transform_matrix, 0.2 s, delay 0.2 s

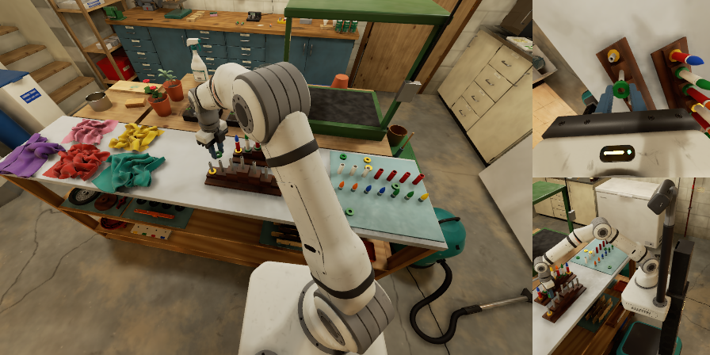R 522 409 165, -1 0 -100, 90 -45 -1, 29. Base. Camera -2 159 707, 62 7 -79, 11 -99 0
matrix: 0.446 0.895 -0.006 0.522 0.895 -0.446 0.000 0.409 -0.003 -0.005 -1.000 0.165; gripper: 0.029
base: 0.000 0.000 0.000

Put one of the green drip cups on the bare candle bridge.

matrix: 0.446 0.895 -0.006 0.522 0.895 -0.446 0.000 0.409 -0.003 -0.005 -1.000 0.129; gripper: 0.000
